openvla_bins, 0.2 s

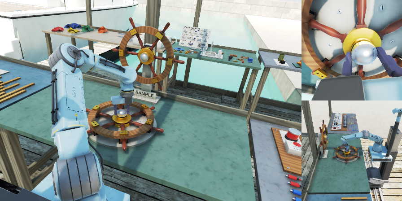R -126 58 1069, -5 93 36, -94 8 -32, 53. Base. Camera 651, 8 -87 -48

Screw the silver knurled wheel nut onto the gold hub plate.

128 132 120 121 203 169 155 128 128 128
